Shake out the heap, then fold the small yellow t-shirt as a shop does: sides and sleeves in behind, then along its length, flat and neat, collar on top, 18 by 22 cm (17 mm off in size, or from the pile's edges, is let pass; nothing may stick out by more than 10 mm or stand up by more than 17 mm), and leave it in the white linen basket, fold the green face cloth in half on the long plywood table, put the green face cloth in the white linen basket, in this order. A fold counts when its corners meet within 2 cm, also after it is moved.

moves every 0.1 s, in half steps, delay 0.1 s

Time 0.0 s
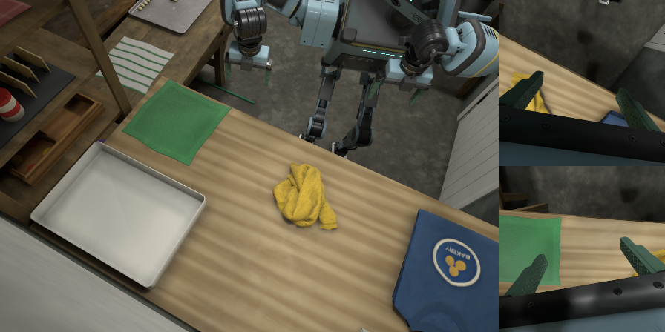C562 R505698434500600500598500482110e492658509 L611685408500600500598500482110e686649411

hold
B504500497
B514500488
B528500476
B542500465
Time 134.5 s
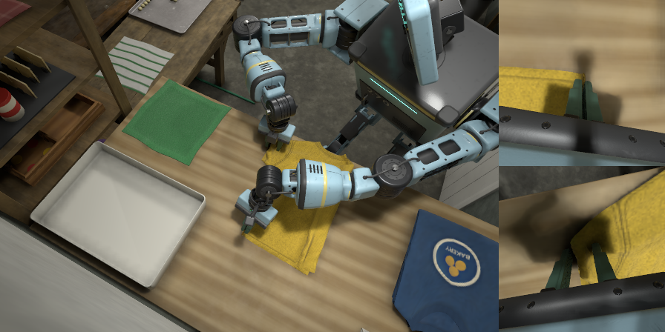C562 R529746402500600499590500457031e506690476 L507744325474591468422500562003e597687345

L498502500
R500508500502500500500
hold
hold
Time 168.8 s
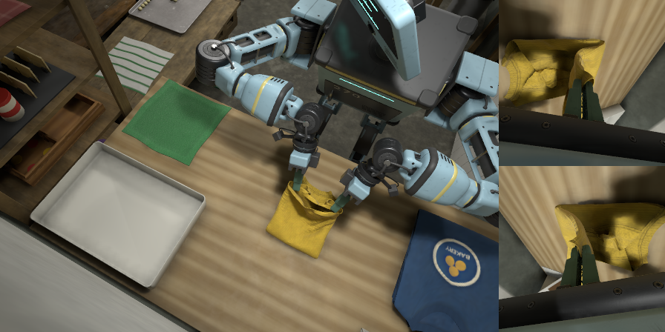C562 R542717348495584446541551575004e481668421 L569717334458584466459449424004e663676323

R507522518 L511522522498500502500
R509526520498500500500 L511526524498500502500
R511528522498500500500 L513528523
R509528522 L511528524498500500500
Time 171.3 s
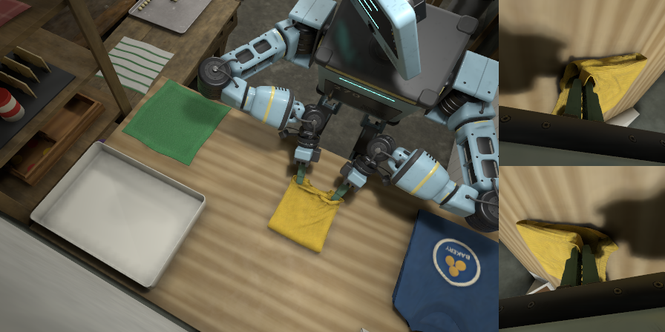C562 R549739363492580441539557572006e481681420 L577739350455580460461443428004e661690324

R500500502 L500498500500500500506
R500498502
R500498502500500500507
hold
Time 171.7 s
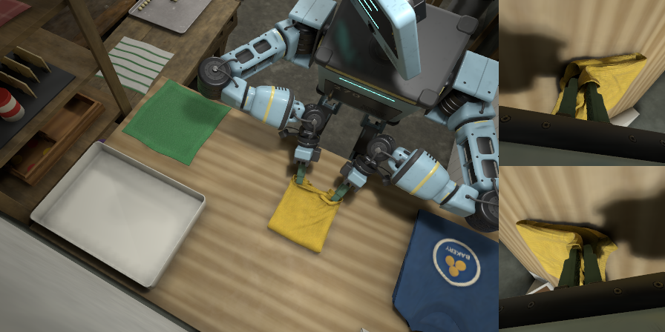C562 R549739363492580441539557572008e481681420 L577738350455580461461443428015e661690324

hold
hold
L500500502
hold
hold
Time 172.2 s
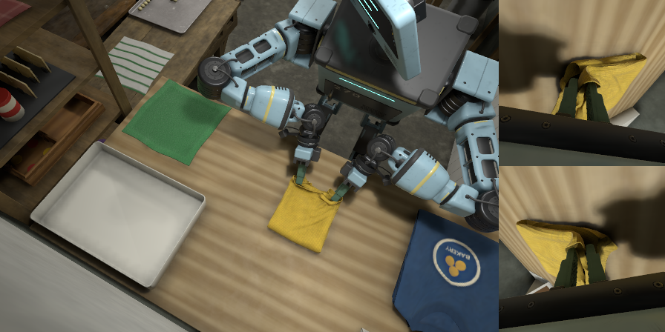C562 R549739364492580441539557572015e481681420 L577738351455580460461443428015e661690324

hold
R502498502 L502498502500500500503
R504496508502500500500 L506496506502500500500
R507492514506500498503 L509492512506500498500
R507490520510500496500 L511488518510500496497
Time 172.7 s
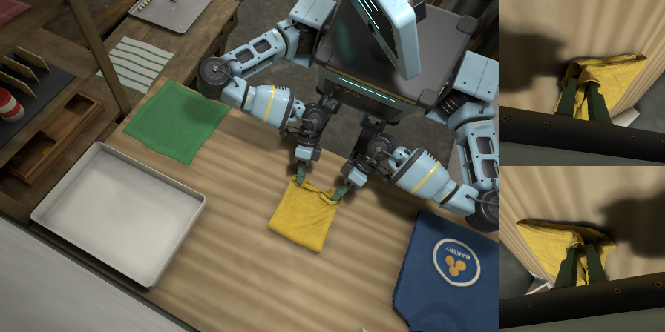C562 R549738364492581441539557572015e481681419 L578738351455581461461443428018e661690324

R505486520512500493497 L513486517512500493500
R505484518512500493500 L513484513512500493503
R503480514514500493500 L510480510514500491500
R498474506518500491500 L506472502518500489500
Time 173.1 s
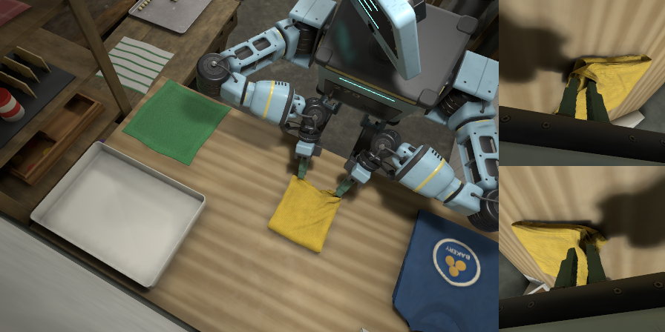C562 R551735368495585448542549576015e481679421 L580735355459585467459451423017e662688324

R494470500522500489500 L504468496522500489500
R492468500522500489500 L502468492522500489500
R494468496518500491503 L502470490520500489500
R492472492516500491500 L497472486516500491500e504476500
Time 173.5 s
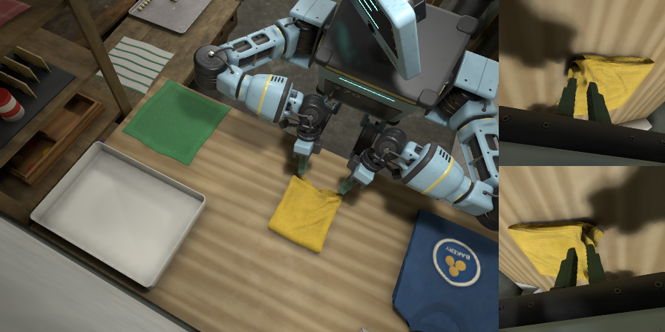C562 R550729369502592461545534583015e479674423 L581729354466592480456466417018e664683323

R489476486516500491500 L493476480514500493500e504480500
R485478481514500493500 L491478476514500493500
R485482479514500493500 L491482474514500493500
R487486481514500493500 L491486476514500493500
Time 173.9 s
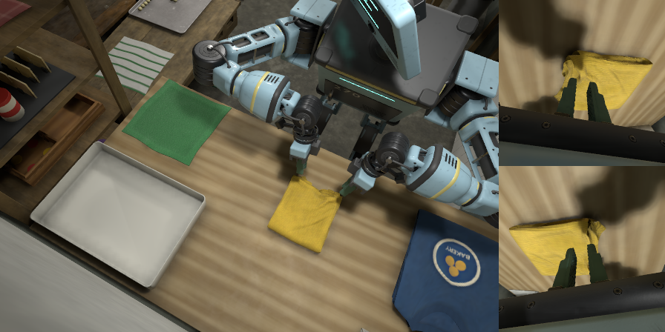C562 R548723367508595471547522586018e479671425 L580723351471595491454478414018e665679323

R491490486510500496500 L493490482512500493500
hold
hold
R500500500500500500500 L500500502
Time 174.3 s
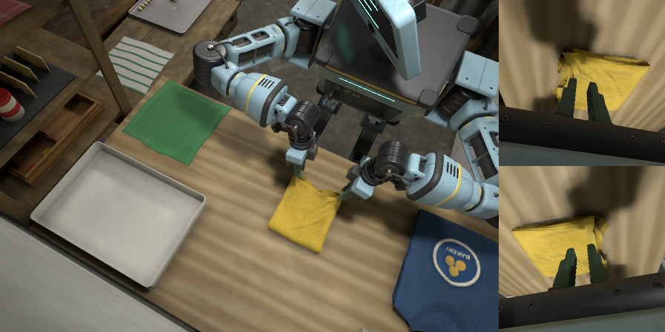C562 R546721364512597478547514587018e479670424 L579721347476597498453487413018e664678323

R500500500
hold
R500502500502500500505 L500502498500500500505
R498516500506500502500 L502518498502500494500
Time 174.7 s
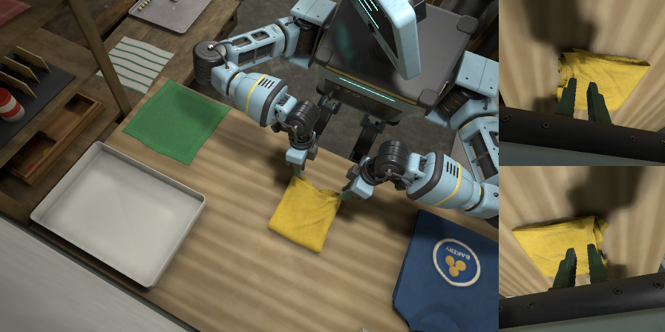C562 R546721364512597478547514587018e479670424 L579721347476597498453487413018e664678323

R496534500512500501505e507506488 L506536496505500488510
R496546500514500501500 L506548496507500486500
R494550498514502503506 L506552494505498486506
R494552500516502503500 L506552496505500486500
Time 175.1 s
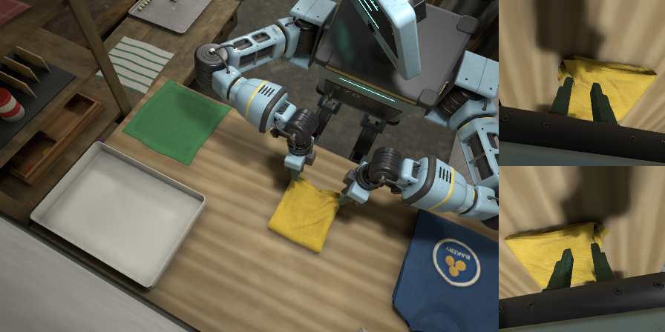C562 R545727364511598485547508588028e480672422 L580727346482598501452493412028e662681323

R496548500514500503500 L504548496505500488500
R500544500508500502500 L502544498
R500540500 L502538500502500498500e500510500
R500534500 L502534500e502508500
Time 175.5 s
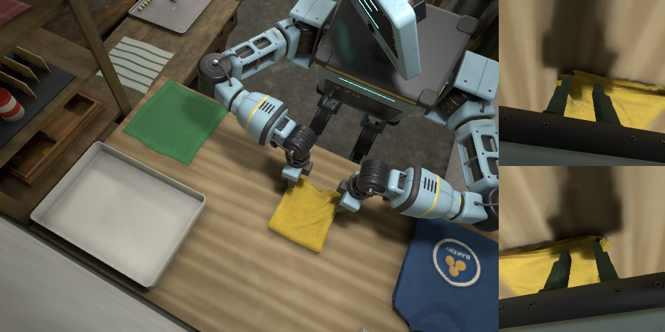C562 R544738364509599495547500588034e482677418 L580738345491599505452500412034e660686324

R500530500 L500528500e500514502
R500524498 L500524500
R502520500 L500520500
hold
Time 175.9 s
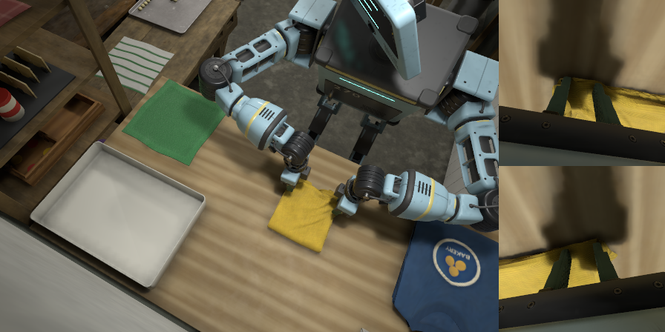C562 R544744364509599495548500588034e483681418 L581744345491599505452500412034e660688324

hold
R500496500 L500494500
R500482500 L500480500
R500470500 L500468500
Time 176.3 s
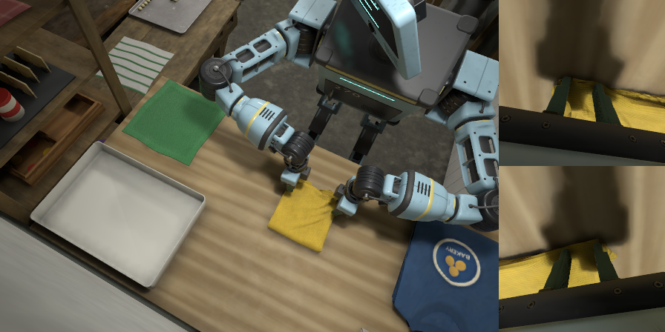C562 R544744364509599495548501588034e483681418 L581744345490599505452500412034e660689324

R498464498e500476500 L500464498
R489472482e506478494 L491474480
R480486459 L480486459
R467492435 L467492437
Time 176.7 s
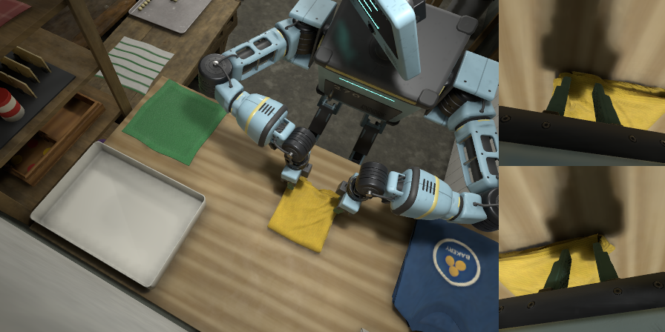C562 R543738362509599495548500588034e483677418 L580738344491599505452500412034e660686323

R459496424 L461496424
R463496430 L463498432e470492501
R472500447 L474500449
R487510473 L487510473
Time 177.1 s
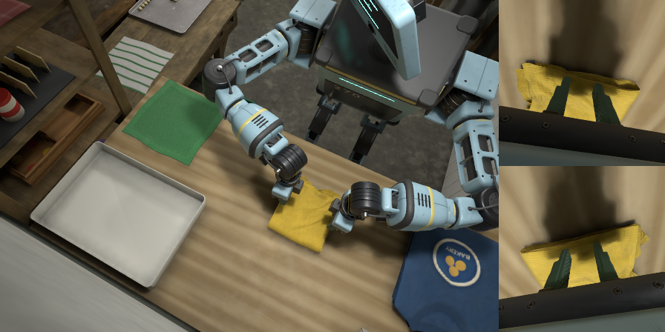C562 R536737348510599495548499588034e486677414 L572737330491599506452501412034e654685324

R496524492 L496522492
R500534500 L500532500
R500536500e500512500 L500534500
R500532500 L500530500
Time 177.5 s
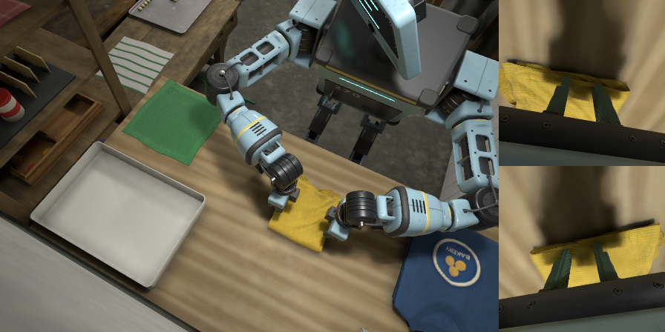C562 R534741345509599495548500588034e487680412 L571741326491599505452500412034e652686324

R500522500 L500522500
R500512500 L500512500
R500508500 L500506500
R500496500 L500496500
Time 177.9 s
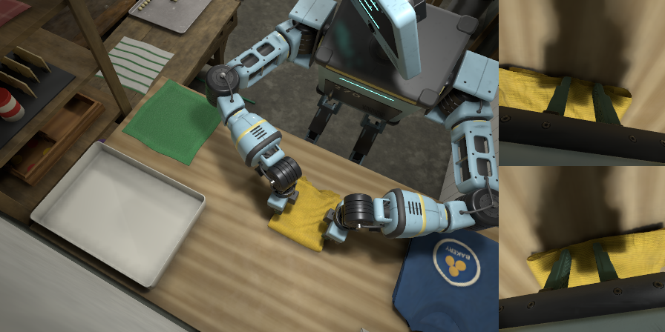C562 R534745345509599495548500588034e487681412 L571744326490599505452500412034e652689324

R500482500 L500482500
R500470500 L500470500
R500462500 L500462498
R498468492498500498500 L494470492500500502500
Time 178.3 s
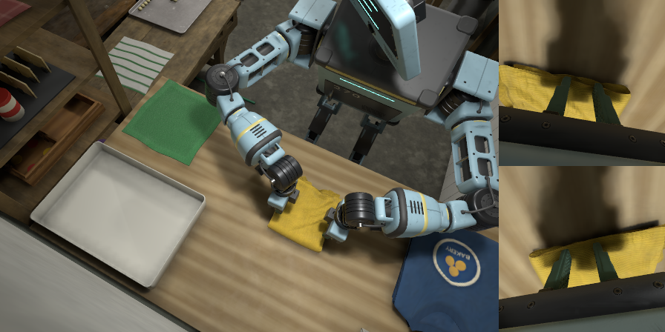C562 R534741345509599495548500588034e487680412 L570741326491599505452500412034e652687324

R495478480498500496500 L485480485502500504503e496488500
R492484464498500494500 L475484475504500506500e484488501
R492486452496500492503 L466486465504500506500
R490488446496500494500 L462490462502500506500
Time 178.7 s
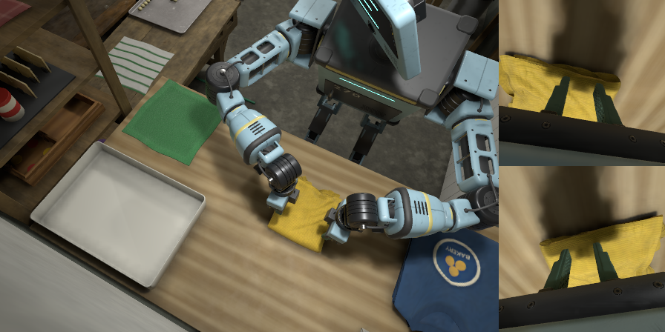C562 R533736341512599494548500588034e488678411 L568736323488599507452500412037e651684324

R489490444496500494500e525498475 L460490462502500506500
R492492450496500494500e523496477 L464492466502500506500
R492492460496500494500 L471494471502500506500
R495496478 L483496483
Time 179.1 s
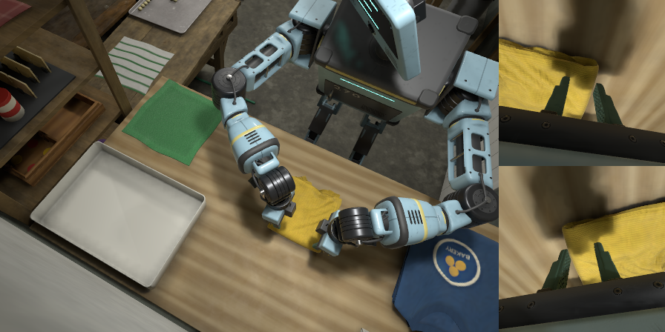C562 R531734329517598491548500588037e493678406 L559734315484598509452500412037e643684325

R498498492 L494498494500500502500
L500500500
hold
R500502500 L502502500
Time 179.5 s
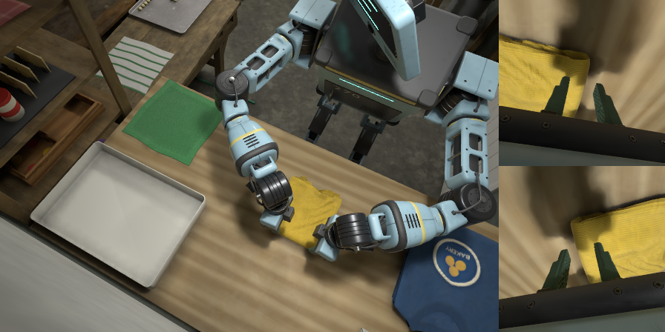C562 R530733327518598490547500588037e494678405 L557733313482598510452500412037e641684326

R498510498504500498500 L500510500504500500500
R496518498506500498497 L500520502506500498497
R496526498506500496500 L498526502508500496500
R496528498506500496496 L498528502506500496497
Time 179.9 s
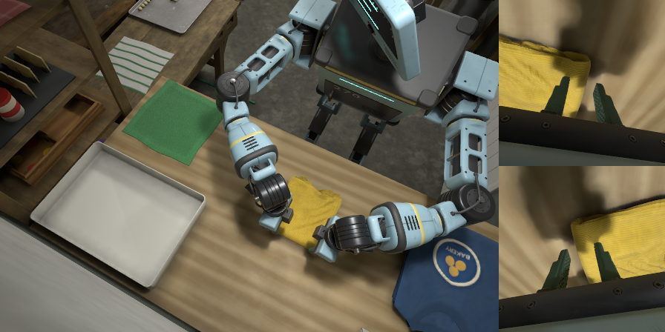C562 R530735326519598492547498588037e495680404 L557735313483598512452502412036e641686326

R498526498508500498500 L498526502506500496500
R498524500508500498500 L500524500506500496500
R500520500 L500518500
R498516500 L500514502502500500500
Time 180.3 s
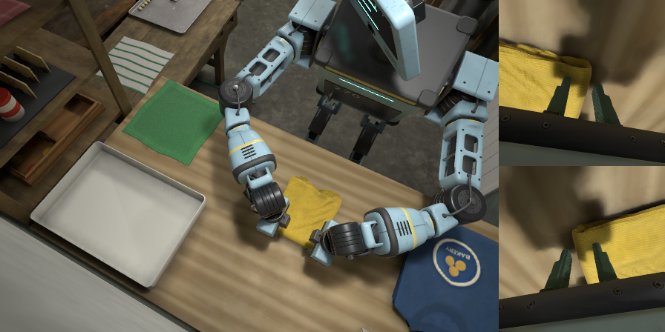C562 R529741326522597497547492588033e498683402 L557741313486598517452508412033e638689327

R500512500 L500512500
R500512500 L500512498
R500512498 L500512500
R500512498 L500510500
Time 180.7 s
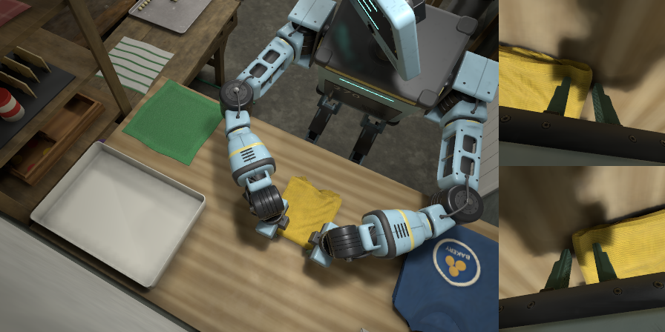C562 R529744326522597498547491588033e498685402 L557743313486597518452509413034e638690327

R500510500 L500510500
R500510500 L500510500
hold
hold
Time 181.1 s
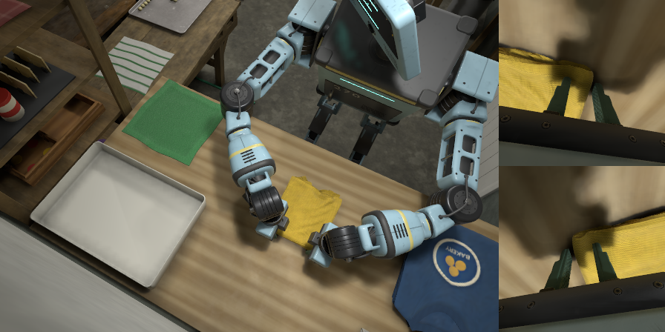C562 R529745326522597498547491588033e498686402 L557744313486597518452509413033e638691327

hold
R500508502500500500495 L502508502500500500494
R500508504500500500490 L502508504500500500489
R500508504 L502508504e504494498
R500508504500500500494 L502510502498500500494e506496498
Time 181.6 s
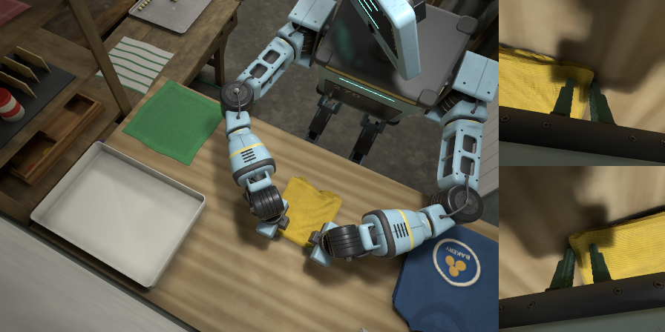C562 R529745327523597498547491588023e498686402 L557744314486597518452509413023e638691327

R502508506 L502510504
R502508506500500500494 L504510504500500500494
R502510506 L504510506
R500510506500500500496 L504510504500500498494
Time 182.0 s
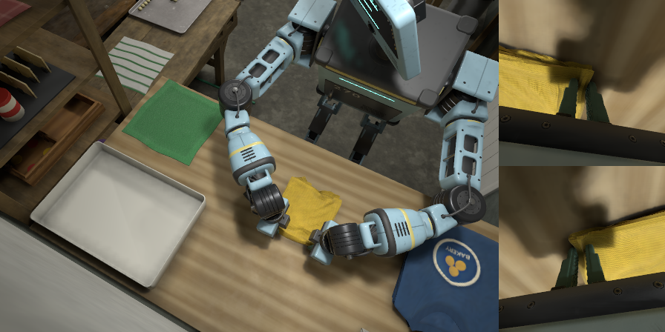C562 R530745328523597497547491588013e497686403 L558744315485597517452508413014e639690327

R502510506 L504510504
R502510506502500500496 L502512506500500500497
hold
R500508504 L502510504
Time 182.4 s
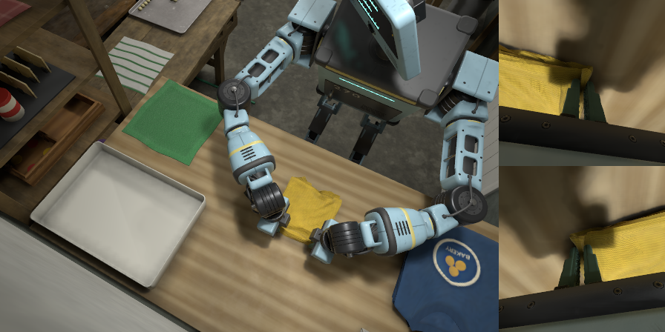C562 R530745328523597497547491588008e496686403 L558744315485597517452508412008e640690326

L502510502502500498500
hold
hold
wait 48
R500500502500500502500 L502502502
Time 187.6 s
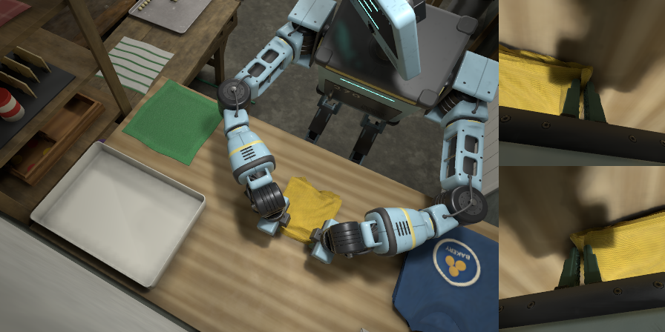C562 R530745329523597497547491588007e496686404 L558744316485597517453508412008e640690326

R500492504 L502494504500500500500
R500486504 L502486504498500500500
R500480504498500500500e492482506 L502480504
R502474504 L502474504
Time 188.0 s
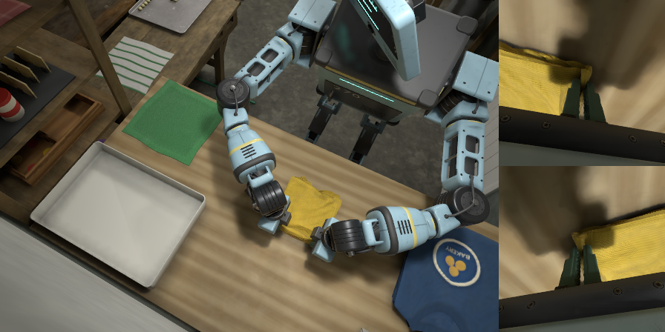C562 R531742329522597497547492588007e496685404 L558742316485598517453508412008e641689326

R502472506498500502500 L502472504498500500500
R504472506496500502500 L504470504496500502500
R504466508494500502500 L504466506494500504500
R504464510494500502500 L506464510494500504500
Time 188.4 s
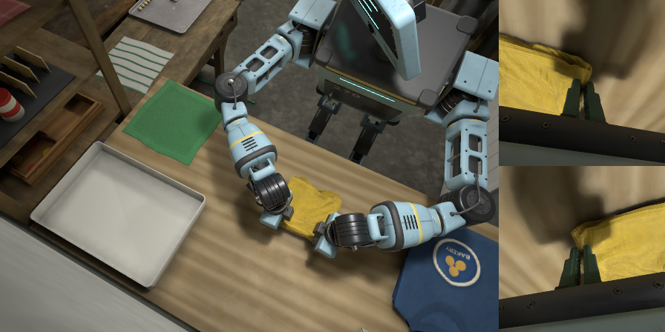C562 R531736330521598494547495588007e494681405 L559736317484598514452505412008e642686326

R505462512494500504500 L507460512494500502500
R505460512494500504500 L507458512494500502500
R505458512494500504500 L506458510494500502500e516474497
R507458512494500502500 L504458510494500504500e516474497
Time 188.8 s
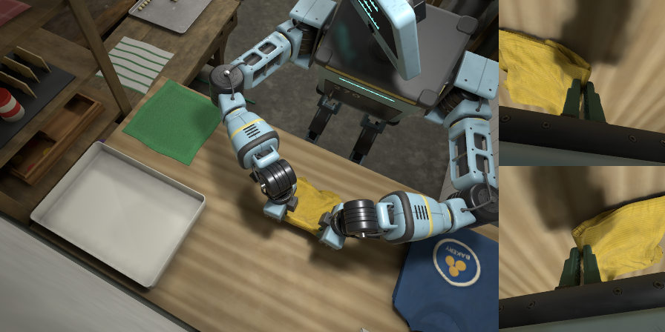C562 R532728333518598490548500588007e491677408 L561727320482598510453500412008e646683325

R506456510494500502500 L504456510494500504500e512474497
R502458508494500504500 L504458508494500502500
R502458506494500504500e496468508 L502458504492500502500
R502462504492500504500 L500460502492500504500
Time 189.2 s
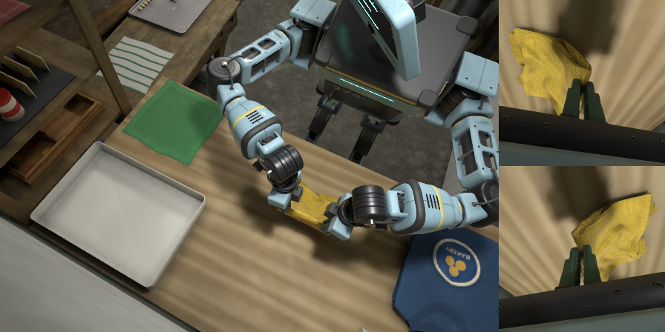C562 R533718334515598485548506588007e489672410 L561718321479598505453495412008e648677324

R500462500490500504500 L502462500492500504500
R498464500490500504500 L502462500490500504500
R500462500490500504500 L500460500490500504500
R500462500490500506500 L500462500490500506500
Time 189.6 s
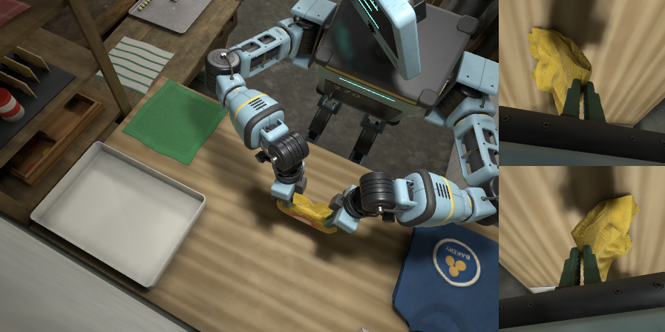C562 R533710335512597478547513587007e488667412 L562709322476597498453487413008e650673324

R500462500490500506500 L500464500490500506500
R500464500490500504500 L500464500490500504500
R500464500490500504500 L500464500490500504500
R500466500490500506500 L500464500490502504500
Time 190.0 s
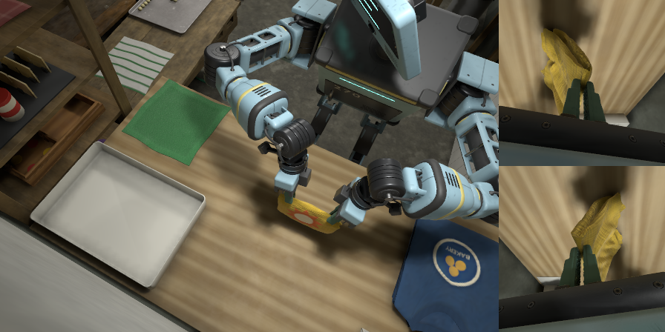C562 R534702335509595471547522586007e488663414 L562701322472596491454479414007e651669324

R500466500490500506500 L500464500490500506500
R498464498488500507500e499474512 L498464496488500507500
R496464496486500507500 L498464494486500507500e508476504
R496464492486500507500 L496464492484500507500
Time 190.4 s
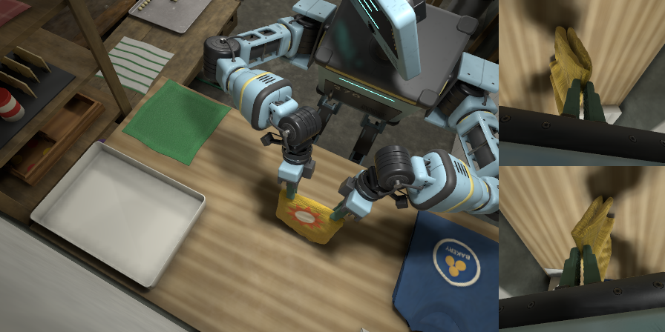C562 R533694334504593463545531584006e488658416 L561694321468593484455470416007e652666325

R495464488486500507500 L493462488484500509500
R493464484486500507500 L491464484486500509500
R491468482484500509500 L493468482486500507500
R491470482484500509500 L491470482484500507500
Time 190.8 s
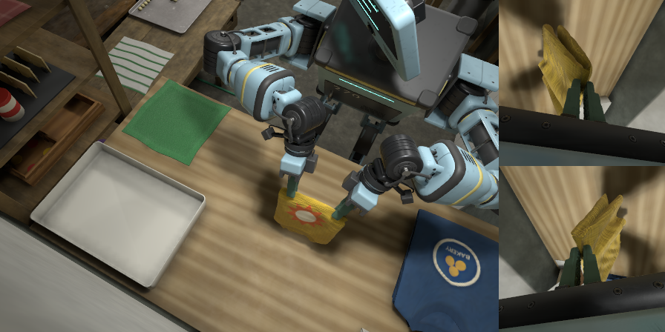C562 R532686332499589454543542580006e488655417 L560686319462589474457458420007e653661325

R489474482486500509500 L489472482484500509500
R489476480486500507500 L489476482486500509500
R489478478486500507500 L491480478488500507500
R489480476486500507500 L489480476488500507500
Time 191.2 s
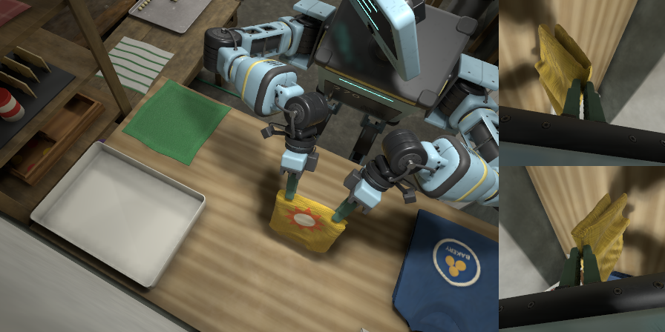C562 R530681328494583445541552575006e488653418 L558680315457583465459448425007e653659326

R487482477486500507500 L487482477486500507500
R487484477488500507500e502490502 L487482477486500507500
R487484477488500507500 L487484477488500507500
R491486478486500507500 L489486478488500507500
